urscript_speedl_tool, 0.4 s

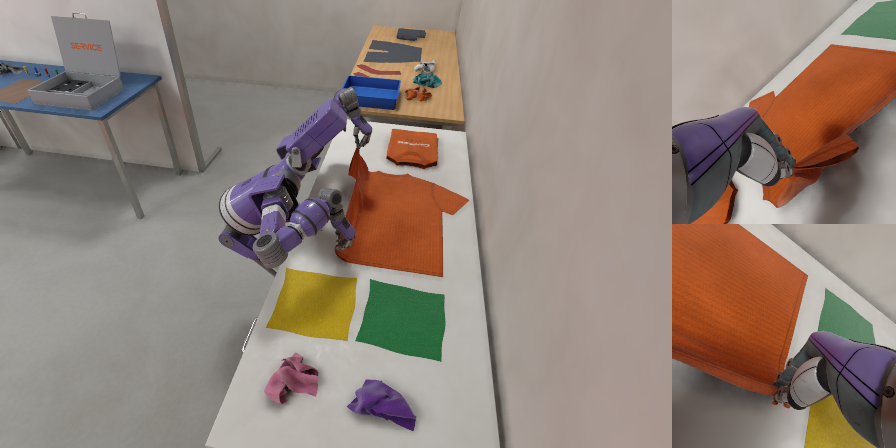R 37 1081 1122, -28 96 5, 88 28 -38, 0, tips 13 40 124, 22 50 126, 2 51 125, -13 47 122. L 124 918 1612, -14 99 3, -89 -14 43, 0, tips 14 -42 124, 23 -50 126, 4 -49 126, -12 -47 122. Base. Camera 1956, 1 66 75, 100 -2 0

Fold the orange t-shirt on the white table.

speedl(in_tool([0.005, 0.017, 0.009, 0.06, 0.00, 0.00]), a=5) # right
rq_move(255) # right
set_thumb([0.000, 0.000, 0.000]) # right
set_index([0.000, 0.000, 0.000]) # right
set_middle([0.000, 0.000, 0.000]) # right
set_ring([0.000, 0.000, 0.000]) # right
speedl(in_tool([-0.004, -0.023, 0.025, -0.06, 0.02, 0.00]), a=5) # left
rq_move(255) # left
set_thumb([0.000, 0.000, 0.000]) # left
set_index([0.000, 0.000, 0.000]) # left
set_middle([0.000, 0.000, 0.000]) # left
set_ring([0.000, 0.000, 0.000]) # left
set_base([0.000, 0.000, 0.000])
